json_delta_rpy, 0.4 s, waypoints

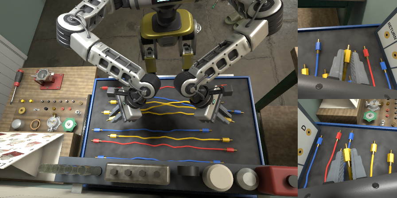R 531 -229 107, 22 -71 -67, -96 -28 -1, 15. L 565 162 108, 34 64 -69, 90 -44 3, 15. Base. Camera 735 -30 748, -38 -10 -92, 4 99 -12

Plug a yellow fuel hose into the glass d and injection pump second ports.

{"right": {"position": {"x": 21.2, "y": -28.3, "z": 33.6}, "rotation": {"roll": -0.4, "pitch": 0.3, "yaw": 25.6}, "grip": 0.00}, "left": {"position": {"x": 15.5, "y": -99.2, "z": 32.8}, "rotation": {"roll": -1.5, "pitch": -2.3, "yaw": -25.9}, "grip": 0.00}}
